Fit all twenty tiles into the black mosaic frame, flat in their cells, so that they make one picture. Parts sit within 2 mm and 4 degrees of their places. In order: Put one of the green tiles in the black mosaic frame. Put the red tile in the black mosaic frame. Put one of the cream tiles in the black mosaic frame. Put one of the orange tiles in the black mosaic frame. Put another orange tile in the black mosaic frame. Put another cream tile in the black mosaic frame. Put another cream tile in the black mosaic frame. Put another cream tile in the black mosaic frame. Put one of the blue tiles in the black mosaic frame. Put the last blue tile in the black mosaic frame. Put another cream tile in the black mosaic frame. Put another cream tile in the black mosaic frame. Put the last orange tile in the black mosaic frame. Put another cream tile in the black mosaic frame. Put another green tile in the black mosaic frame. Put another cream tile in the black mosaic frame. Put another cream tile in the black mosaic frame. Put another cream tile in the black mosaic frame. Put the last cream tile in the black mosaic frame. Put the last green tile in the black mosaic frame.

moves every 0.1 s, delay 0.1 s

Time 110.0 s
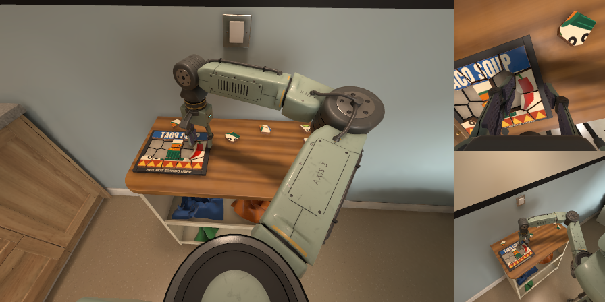C549 R483607360500600500594500466056e563550313

R557498495500490500500e537507466
R561500495500490500500e536510463
R562501495500489500500e533510461
R563500494500489500500e530511460
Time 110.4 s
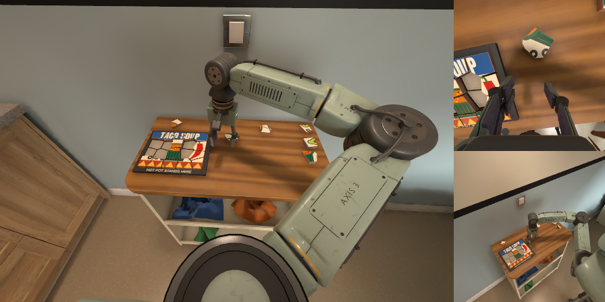C549 R508607358500600500598501480056e579554297

R563500494500489499500e525510462
R563500495500489499500e521509463
R562500495500489499500e517509466
R564500495500489499500e515508466
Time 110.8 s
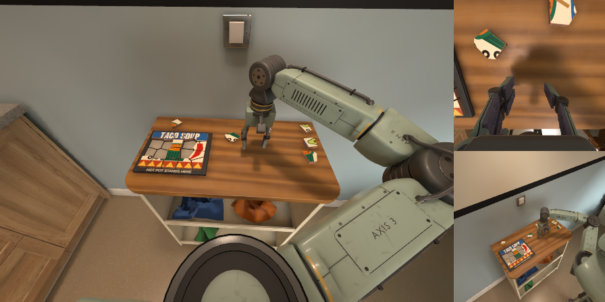C549 R536607355500600500600500497056e589559280

R562501494500490500500e512508469
R562501494500489500500e510508471
R563501495500489499500e508509475
R559502495500490499500e505506482
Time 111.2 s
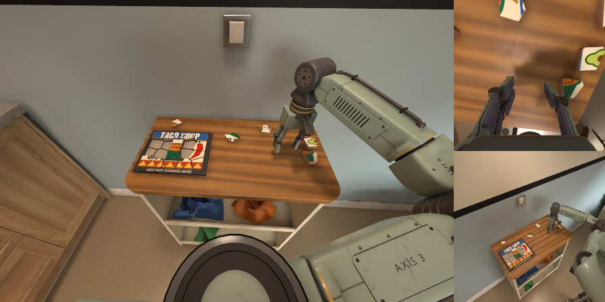C549 R563607353499600500599501513056e594563268

R548505496500491499500e504506485
R536507497500493499500e502504492
R519508499
R506507500
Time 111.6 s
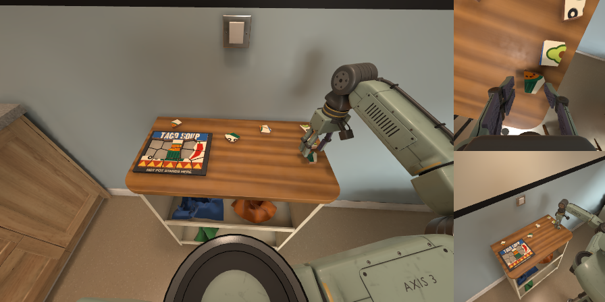C549 R582609351499600500597501524056e595565263

R500505500
R500503500
hold
hold
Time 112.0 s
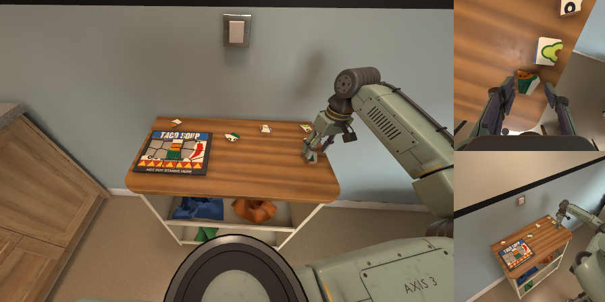C549 R583611351500600500597500525056e595566263

hold
R499505501
R499510501500499500500
R499510500
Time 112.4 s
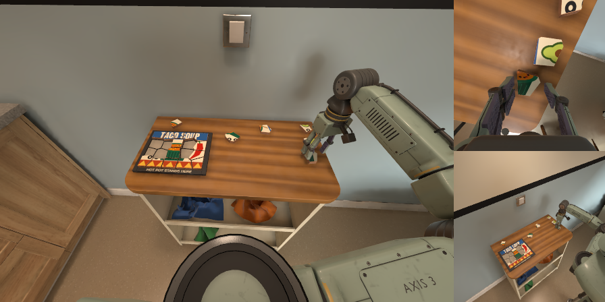C549 R583612351500600500597500525056e595566263

R500507500
R500504500
R500502500500500500487
hold
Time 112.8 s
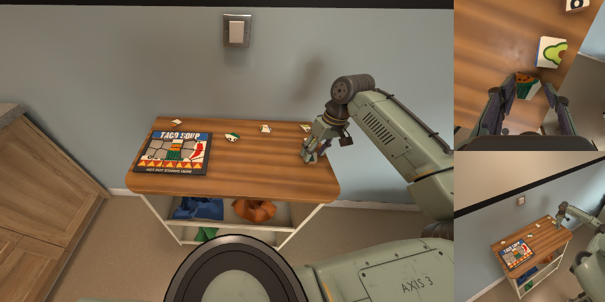C549 R583615351500600500597500525055e595568263

R500500500500501500500
hold
hold
R500491500
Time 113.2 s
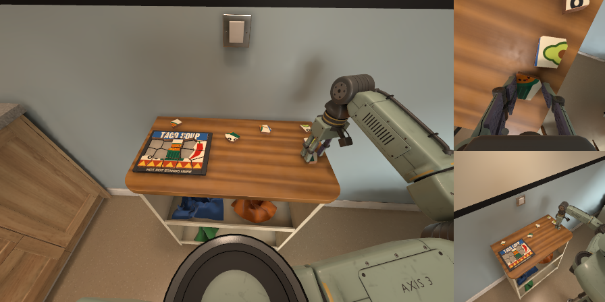C549 R583615351500600500597500525047e595569263

R500482500500500500495
R496478500
R488480500e498487502
R472486501e497487507
